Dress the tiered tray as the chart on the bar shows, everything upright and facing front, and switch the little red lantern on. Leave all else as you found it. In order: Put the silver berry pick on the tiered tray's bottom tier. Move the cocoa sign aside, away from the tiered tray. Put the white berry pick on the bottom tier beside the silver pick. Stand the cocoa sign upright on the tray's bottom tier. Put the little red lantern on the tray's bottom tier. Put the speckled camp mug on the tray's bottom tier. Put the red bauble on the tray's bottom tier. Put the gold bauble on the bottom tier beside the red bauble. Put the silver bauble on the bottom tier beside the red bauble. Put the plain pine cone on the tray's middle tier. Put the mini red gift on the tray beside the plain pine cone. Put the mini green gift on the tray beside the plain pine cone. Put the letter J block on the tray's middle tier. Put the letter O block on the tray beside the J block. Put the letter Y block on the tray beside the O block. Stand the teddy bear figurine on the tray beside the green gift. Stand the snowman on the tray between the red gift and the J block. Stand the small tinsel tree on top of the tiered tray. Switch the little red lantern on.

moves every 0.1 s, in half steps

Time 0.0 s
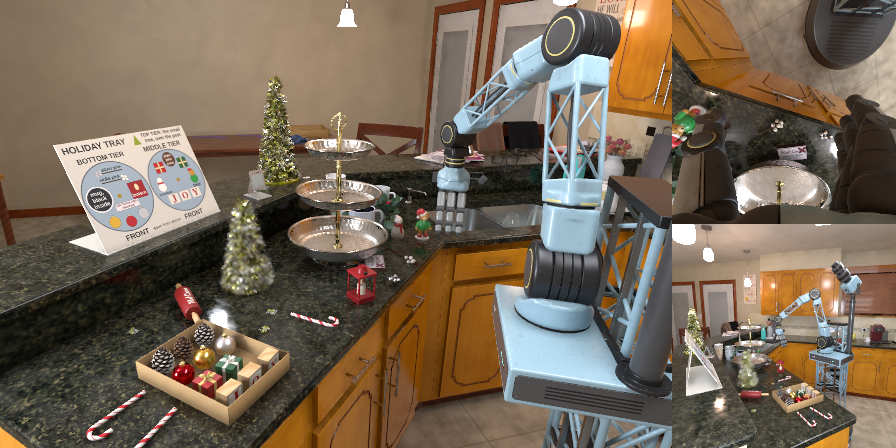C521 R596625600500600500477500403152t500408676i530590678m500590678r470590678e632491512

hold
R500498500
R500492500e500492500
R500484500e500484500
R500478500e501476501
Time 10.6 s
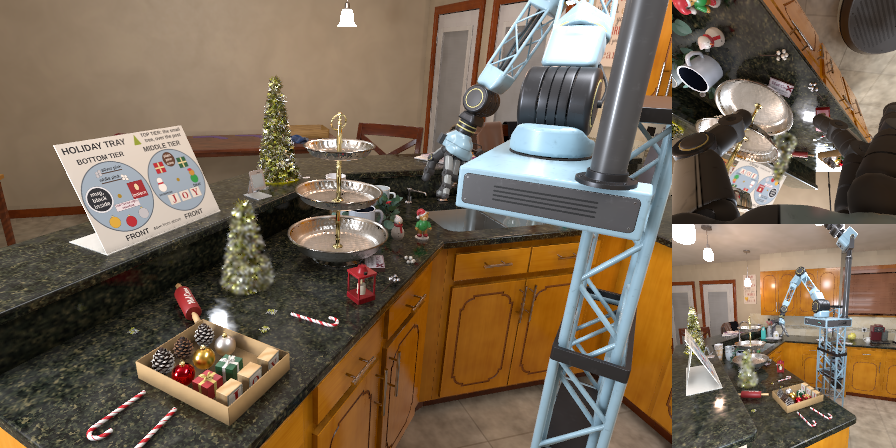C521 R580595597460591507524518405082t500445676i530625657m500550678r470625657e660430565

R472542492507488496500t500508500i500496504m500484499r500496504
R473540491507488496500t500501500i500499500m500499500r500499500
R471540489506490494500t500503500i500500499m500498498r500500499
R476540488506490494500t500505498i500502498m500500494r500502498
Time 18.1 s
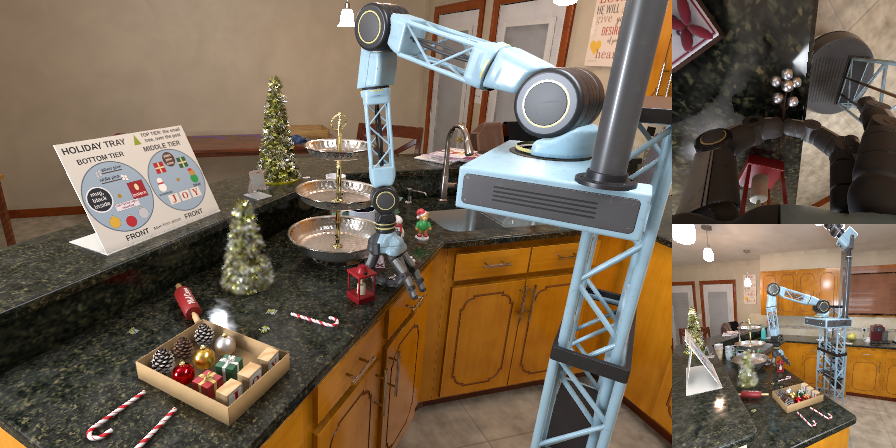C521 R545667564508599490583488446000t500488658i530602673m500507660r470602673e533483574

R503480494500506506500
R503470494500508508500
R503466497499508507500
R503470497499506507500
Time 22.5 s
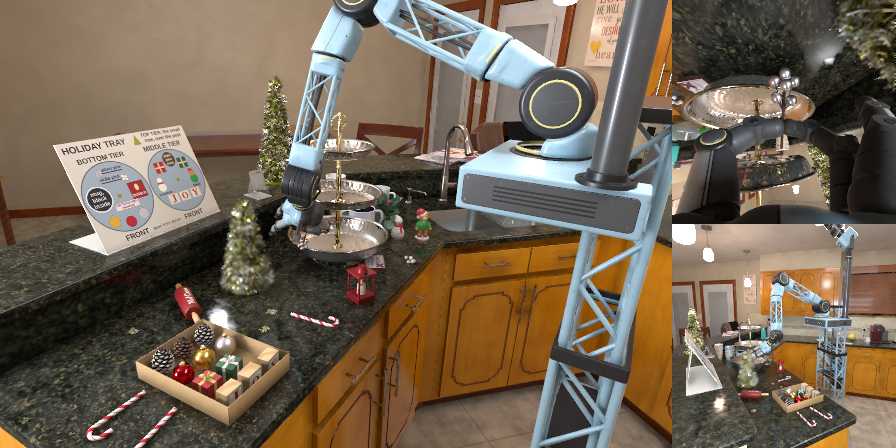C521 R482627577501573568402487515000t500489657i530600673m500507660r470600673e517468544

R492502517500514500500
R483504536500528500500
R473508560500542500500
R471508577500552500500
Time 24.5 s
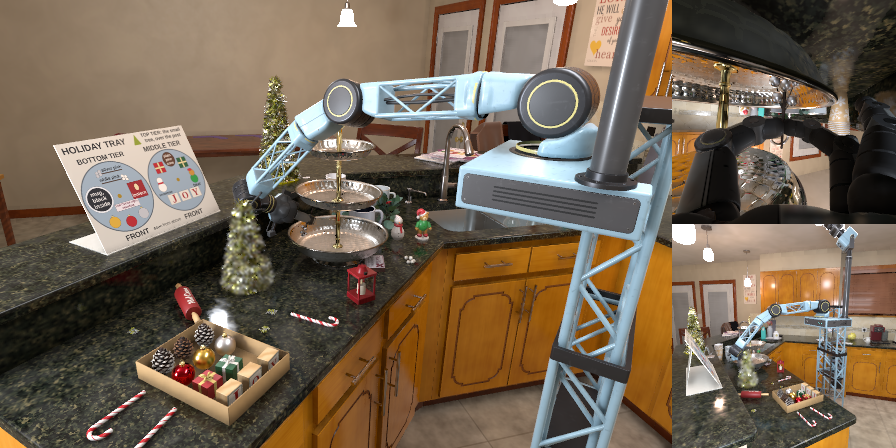C521 R479640633565548559432502573000t500489657i530600673m500507660r470600673e513531559

R508534494499474518500
R508528488499480521500
R504516490e499456501
R503506494499496507500
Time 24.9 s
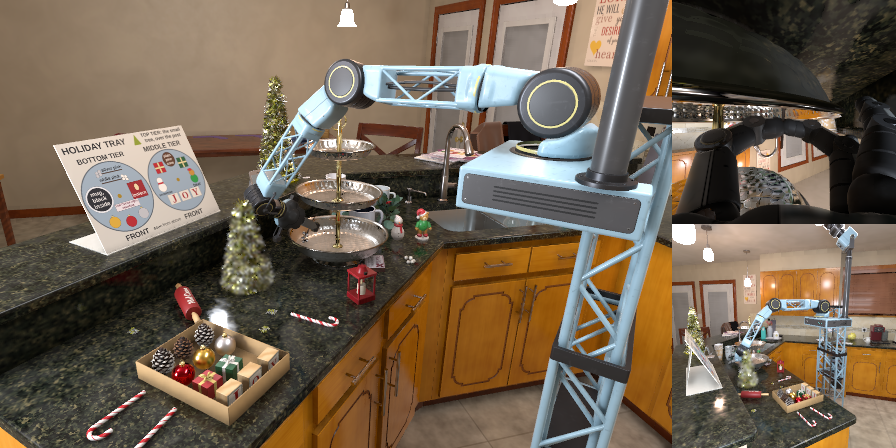C521 R480645632552554566424494565000t500489657i530600673m500507660r470600673e513519560

hold
hold
hold
hold
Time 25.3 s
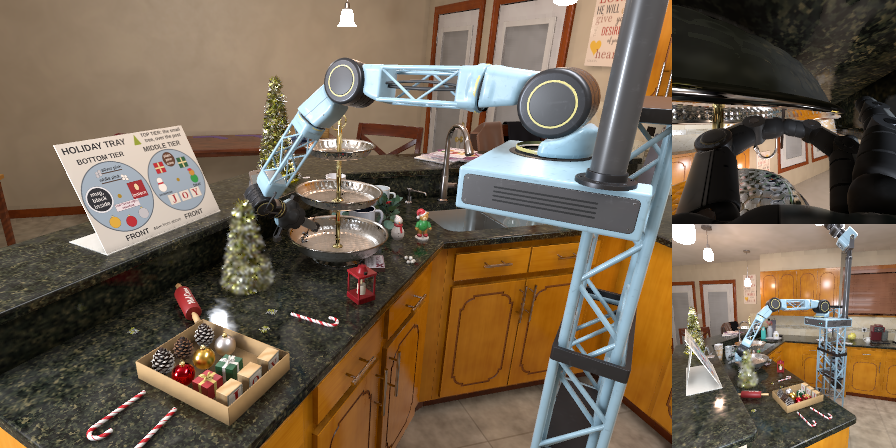C521 R480645632552554566424493565000t500489657i530600673m500507660r470600673e513518560

R500504500
R500506500
R500506500
R500500500
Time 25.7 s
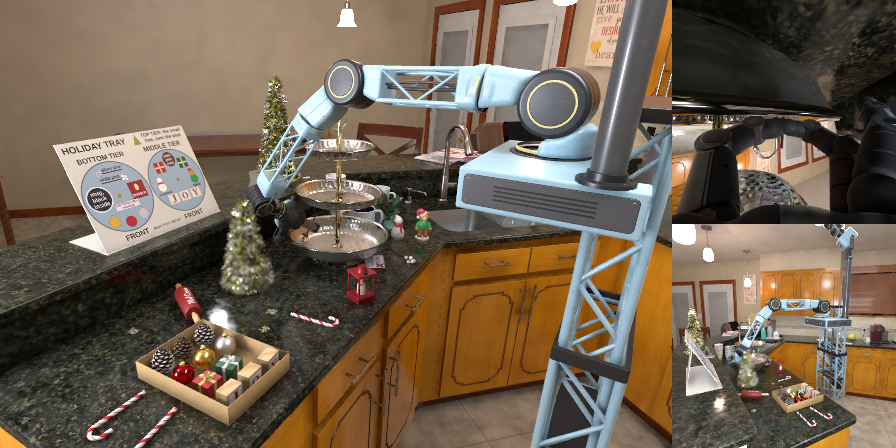C521 R480646632552555566424494565000t500489657i530600673m500507660r470600673e513519560

hold
hold
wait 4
Rt500501500m500499499
Rt500499500m500501500
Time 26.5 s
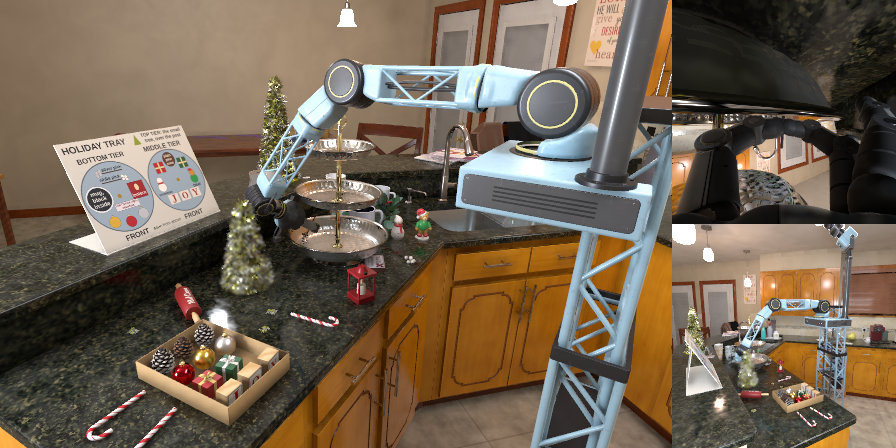C521 R480645632552555566424494565000t500489657i530600673m500507660r470600673e513518560

hold
Rt500498500m500501500
Rt500498500m500502500
Rt500496500i500508496m500505500r500508496
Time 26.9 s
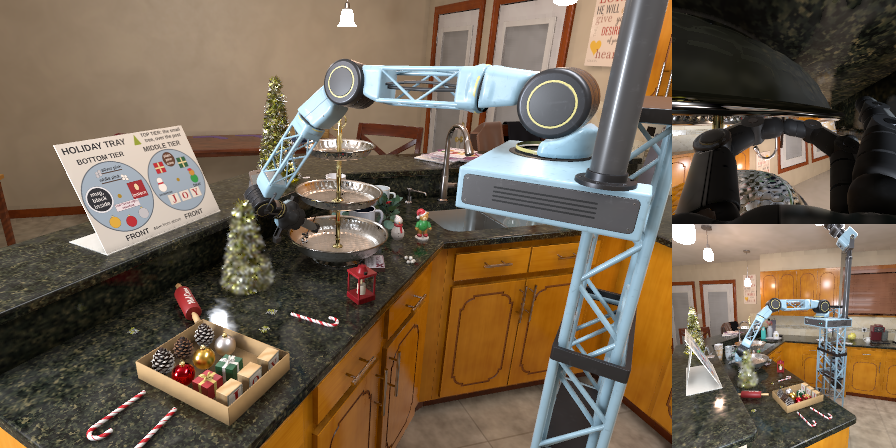C521 R480646632552555566424494565000t500487657i530600673m500508660r470600673e513518560

Rt500493500i500514491m500508500r500514491
Rt500490500i500518488m500511500r500518488
Ri500515490r500515490
Rt500496500i500510493r500510493
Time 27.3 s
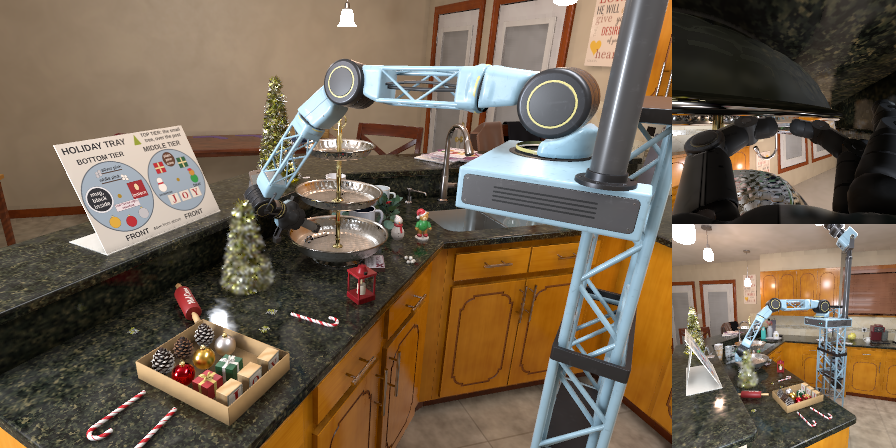C521 R480645632552555566424494565016t500479657i530618662m500518660r470618662e513518560

Ri500506495r500506495
hold
Rt500500501
Ri500504496r500504496
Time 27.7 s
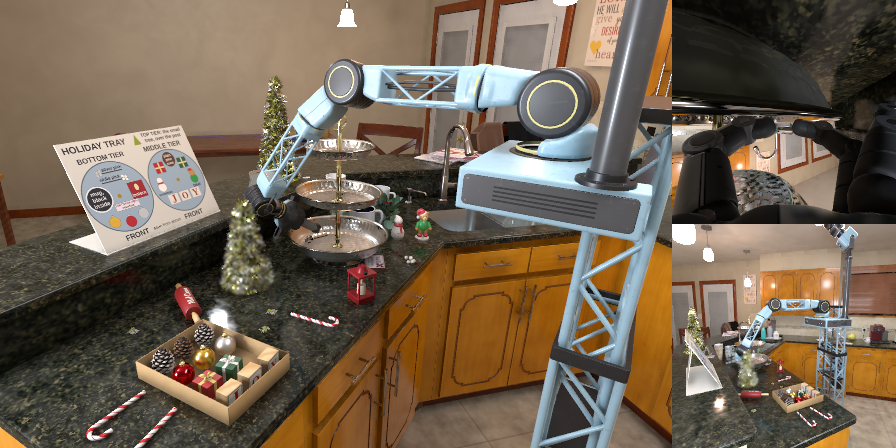C521 R480645632552555566424494565019t500477658i530621660m500520660r470621660e513518560

hold
hold
R489484500500510497500
R476470499498518496500
R464462485494524497500
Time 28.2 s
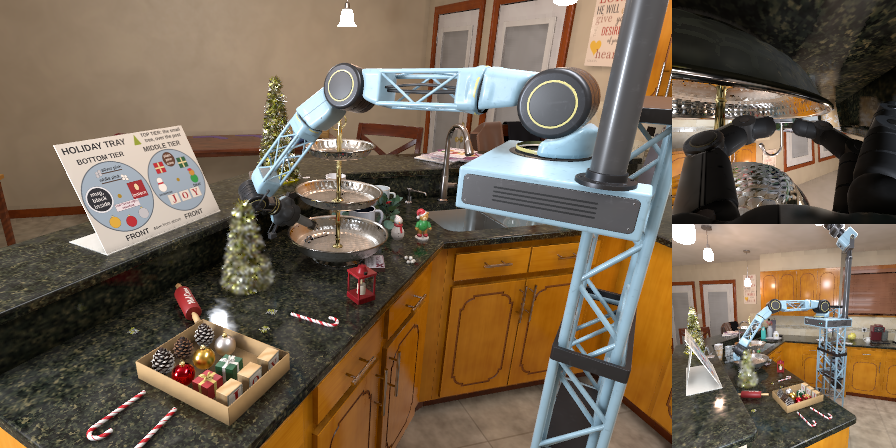C521 R478642632556554562428495569019t500477658i530622660m500520660r470622660e513521560

R464462468489522500500
R470462447485514505500
R479462433485504510500
R491468431488496513500
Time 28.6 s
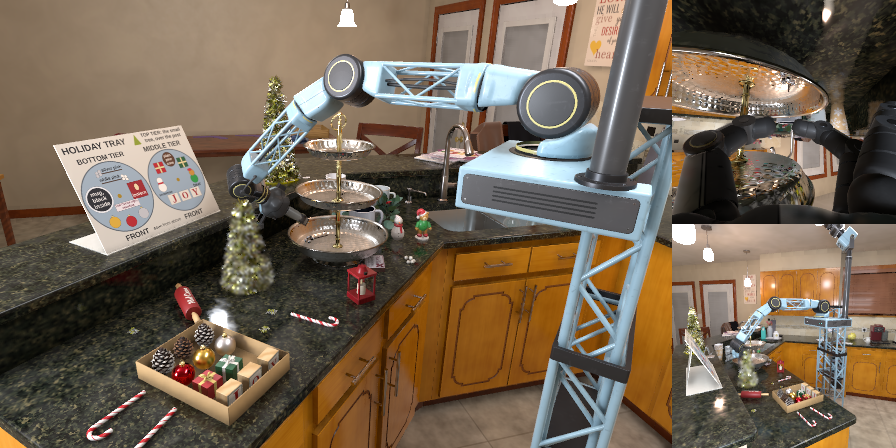C521 R472635621560561551436500577019t500477658i530622660m500520660r470622660e513516560

R501474443492492512500
R505486466495494509500
R503496489497498503500
hold
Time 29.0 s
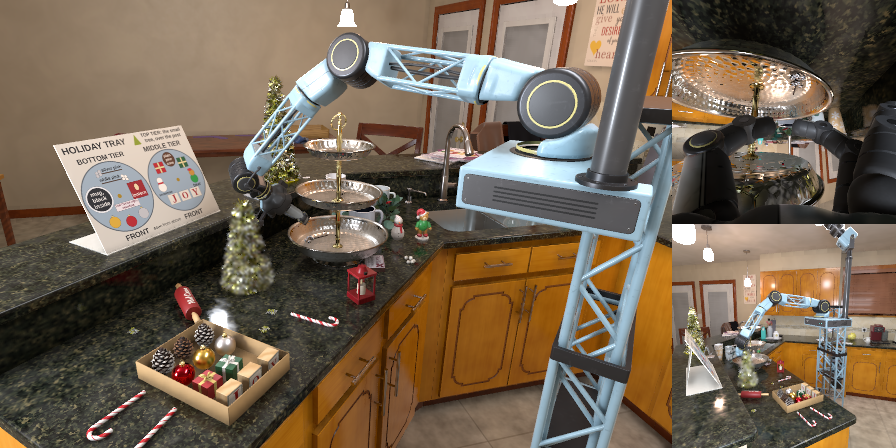C521 R472632614554566551432499574019t500477658i530622660m500520660r470622660e514504560

hold
Rt500499500m500501500
Rt500492508m500508508
Rt500473518m500530518
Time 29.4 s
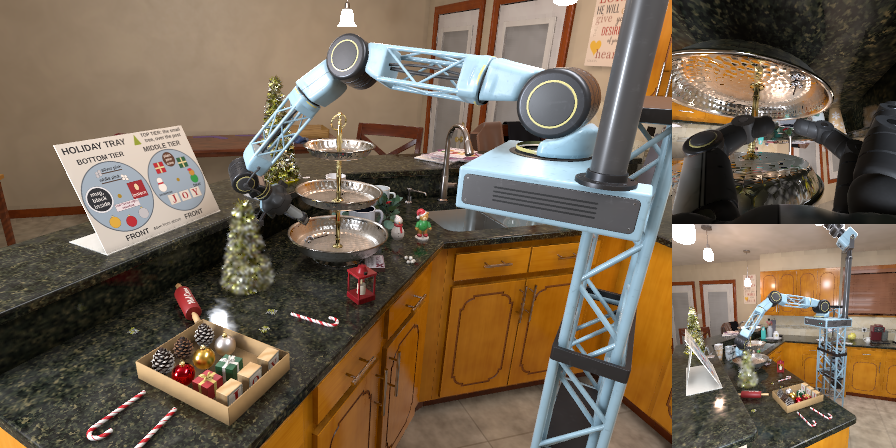C521 R472632614555566551433499574028t500474662i530622660m500525665r470622660e514505560

Rt500448520m500547519
Rt500443511m500554510
Rt500457502
Rm500524497
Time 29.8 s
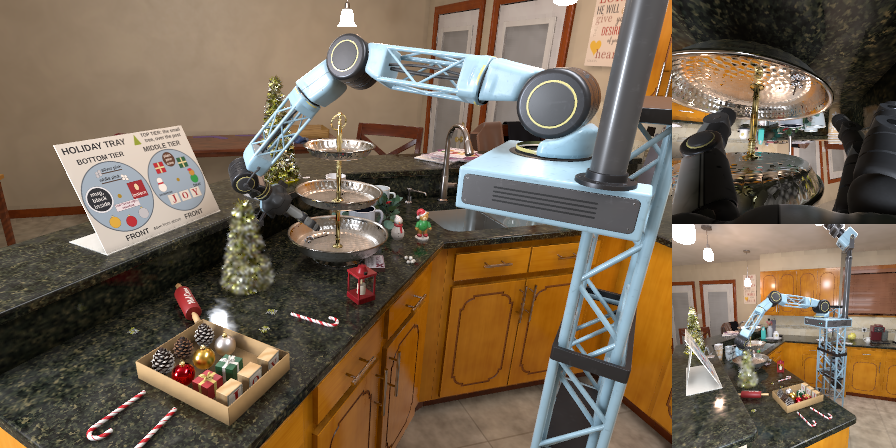C521 R472632614555566551433499574136t500420679i530622660m500579680r470622660e514505560

Rt500487497
hold
R503498497
R508490480500494503500
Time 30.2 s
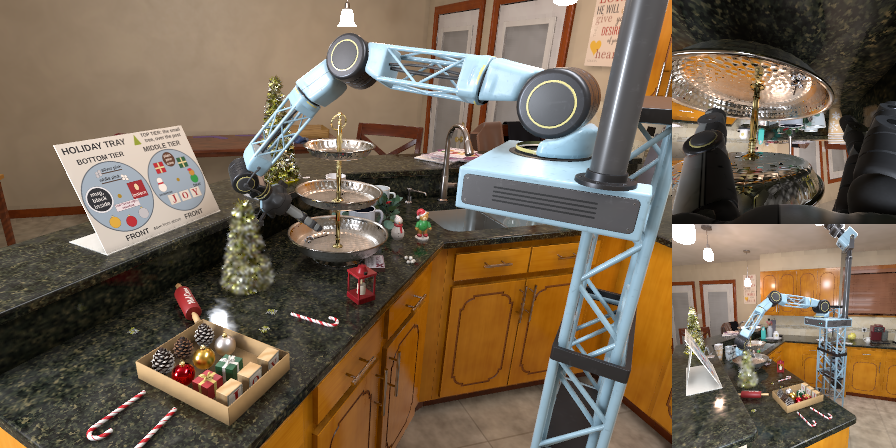C521 R472632614555566551433499574152t500407676i530622660m500590678r470622660e515505560

R515482459500486508500e502428483
R521474437500482508500e504412476
R522472424502480507500t500501500i500503497m500499500r500503497
R518474409502478504500i500505496r500505496
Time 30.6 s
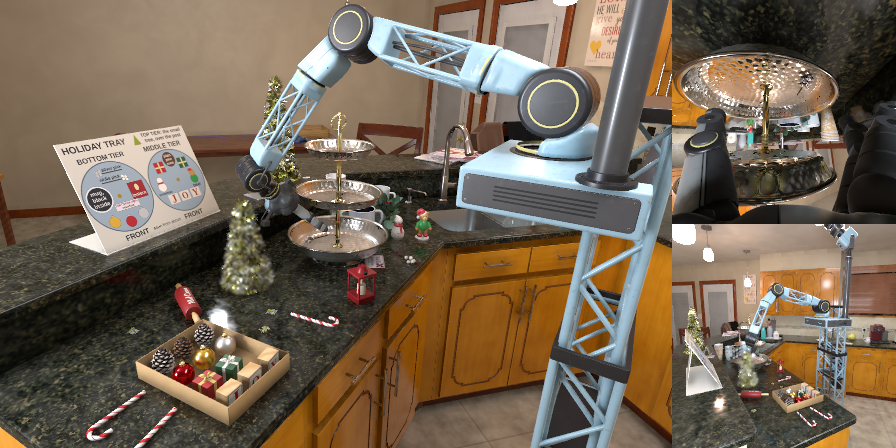C521 R476627600543569559423494564152t500408676i530621660m500589678r470621660e515489556

R516474396501474501500t500502500i500503497m500498500r500503497
R523476383499470499500t500501500m500498501
R531478380500468497500t500504501i500498502m500493502r500497502
R541486390497464497500t500501500i500501499m500498500r500501500
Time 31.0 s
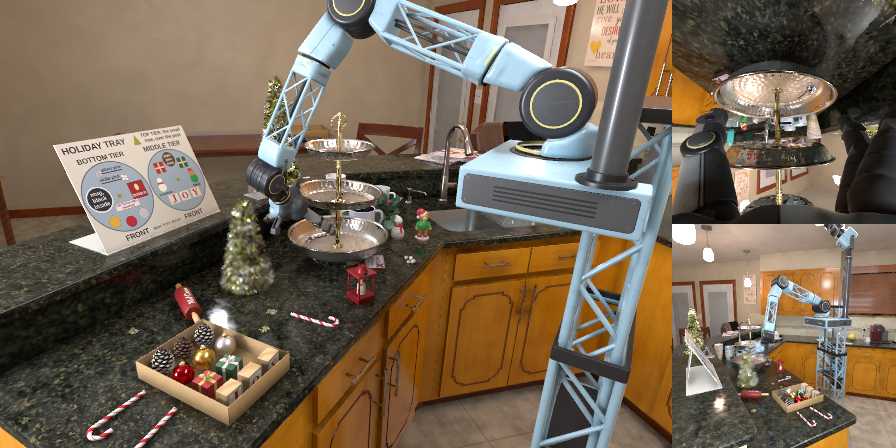C521 R481622577529568567411494545151t500411677i530624658m500585679r470623658e514474544

R549494403494460497500t500503499m500497499
R559498421491454497500t500502499m500498499
R566502436489452497500t500503499i500502498m500497499
R575504456484450496500t500504500m500497500
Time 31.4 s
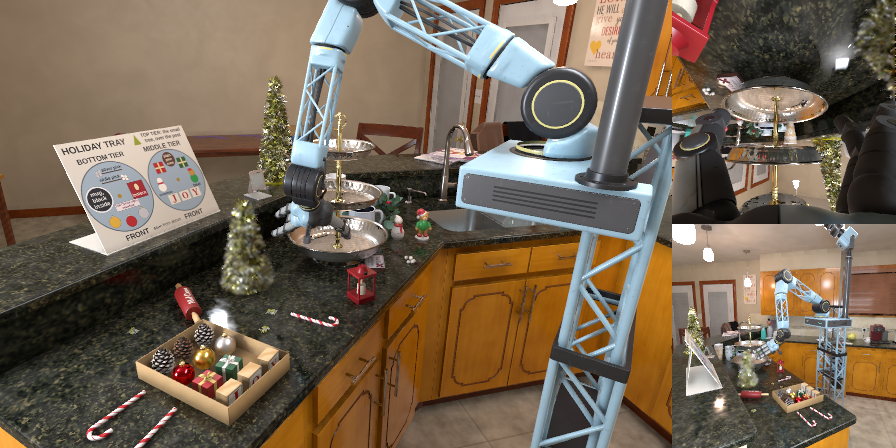C521 R493622562506572569401497513144t500414676i530622660m500581678r470624657e516463536

R577506471480448495500t500504500m500496500
R576508490477450495500t500504500m500497500
R574508504477452495500t500503500m500497500
R571508518476452494500t500503500m500497500e570470580
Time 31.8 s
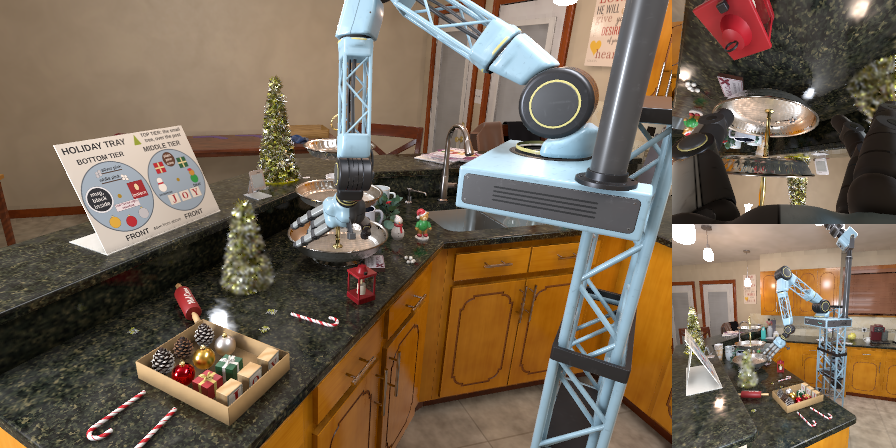C521 R506624559488581558402500481136t500418676i530622660m500578678r470624657e524455542

R567506528476452494500t500503500e584472594
R563506535476456494500t500503500m500497500e593476597
R559506540477458495500t500503500e597478590
R556506542480460498500t500503500m500496500e594482578
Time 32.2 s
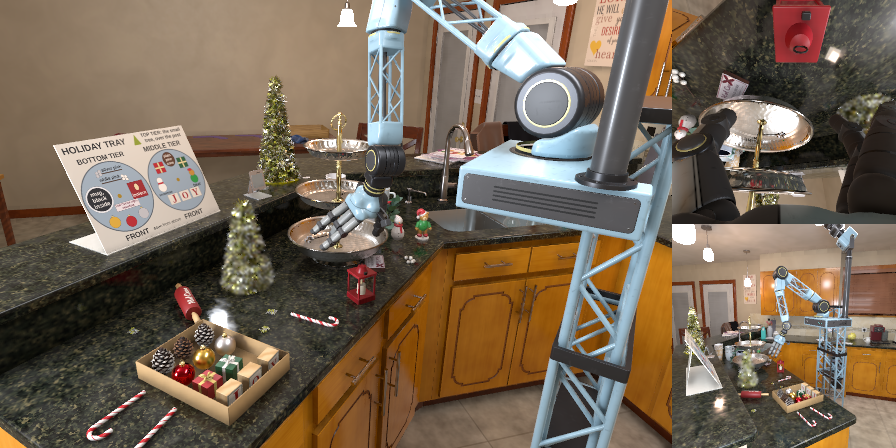C521 R521626565476590536415498447129t500422677i530622660m500574678r470624657e541450560

R558506544483462498500t500503500e595488577
R556504545487464499500t500503499e594492573
R558506547490464502500t500503499m500497500e591500567
R559512542493466504500t500503500
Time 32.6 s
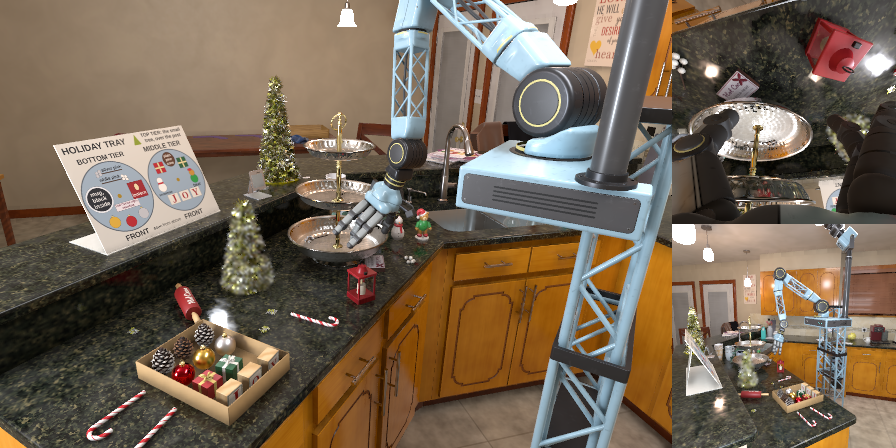C521 R532627572469593520432493427121t500426676i530622660m500571678r470624657e559448573

R560516541496468504500t500503500m500497500
R565526545500468506500t500499500
R569538549504466510500t500503501i500501499m500493501r500496503
R569554552507466513500t500501500i500503497m500499500r500501500e621572590
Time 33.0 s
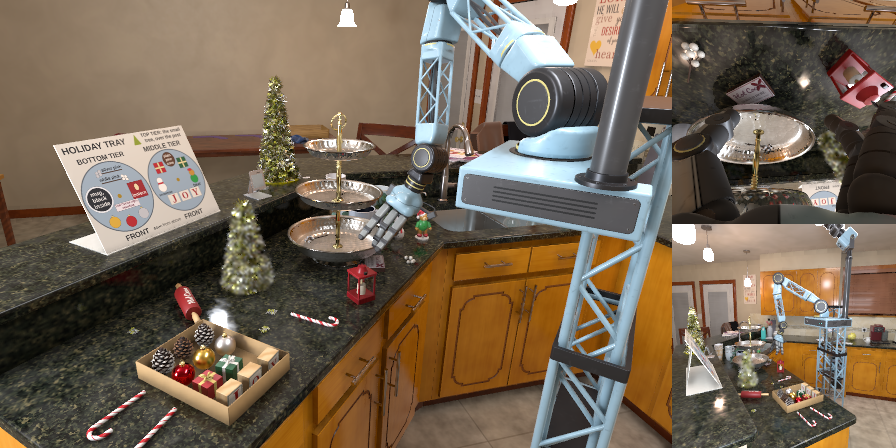C521 R544632580462592513450491414118t500427676i530622660m500568678r470624658e579455589

R564568558509466514500t500502500i500503497m500498500r500501500e620586586
R550576561510468512500i500505496m500503499e607594574
R531578560510472512500e589594560
R514568552509476511500e563582544
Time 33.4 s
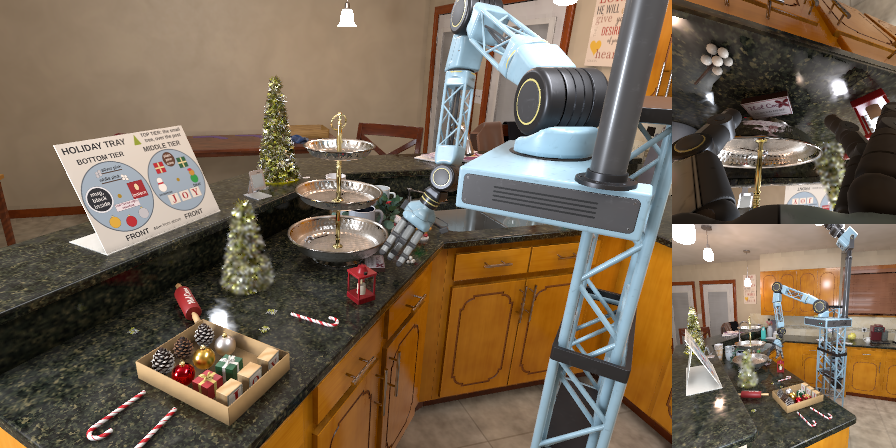C521 R554649593450586508474494404116t500429676i530624657m500568678r470623659e600473604

R501554542507482507500i500501499r500502498e539564529
R496534527504490504500
R497516511501496501500
R500502503
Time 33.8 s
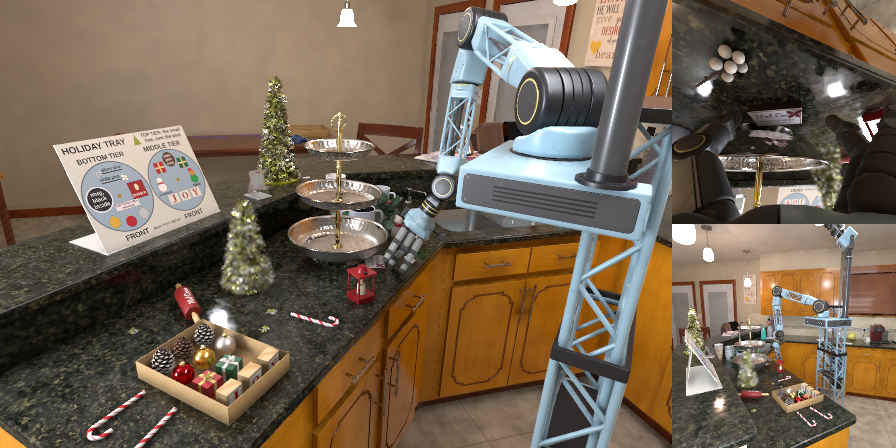C521 R554655598448585507481496402116t500429676i530625657m500569678r470623659e607483608

hold
hold
hold
R488510510501496496500
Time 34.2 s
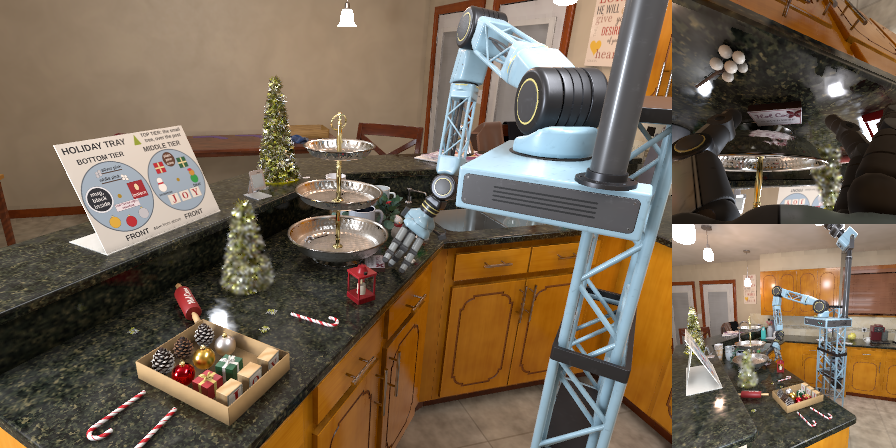C521 R554655598448585507481496402116t500429676i530625657m500569678r470623659e607482608

R476520519504494493500
R465528525504492490500
R467528523503490489500
R472524518503492491500
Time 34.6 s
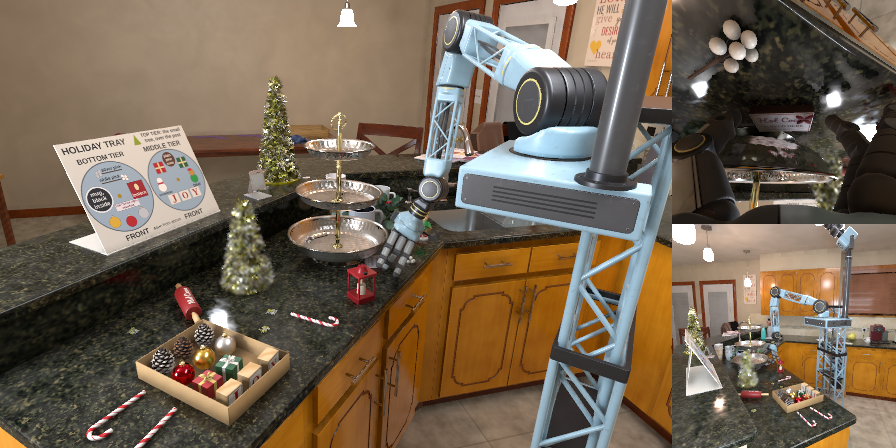C521 R547660603453588505488499401116t500429676i530625657m500569678r470623659e597485608

R478520509500494494500
R486512503
hold
hold
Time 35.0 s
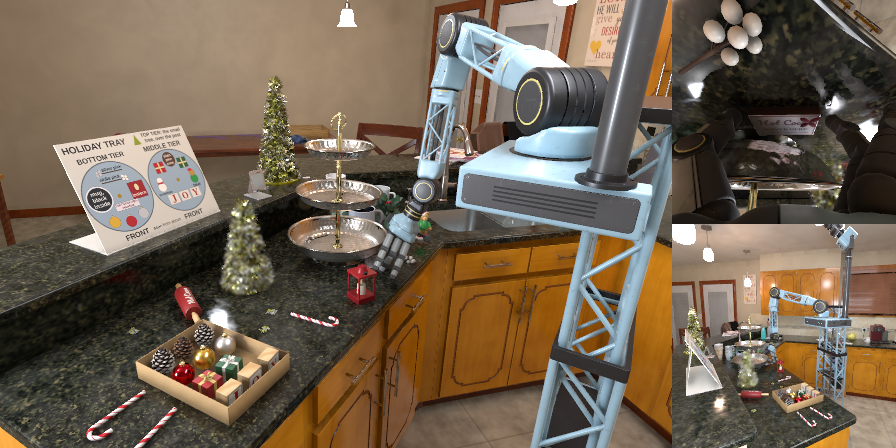C521 R545663603455589504490499401116t500429676i530625657m500569678r470623659e594487608

hold
R499500499
R499502499
R500504500
